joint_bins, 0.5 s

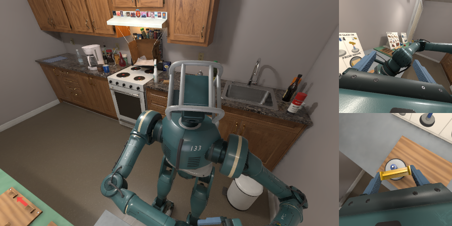R joints 77 -3 -89 86 -128 66 47, 461 188 943, 39 40 -83, 72 -69 1, 75. L joints -12 58 18 135 -58 39 -47, 375 179 1139, 46 -89 -3, -89 -46 0, 101. Torso joints 415. Base. Camera 516 122 1698, -73 -34 -59, -42 91 1

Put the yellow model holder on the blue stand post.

128 123 129 118 134 122 115 151 128 128 128 128 128 128 128 234 128 128 128 128
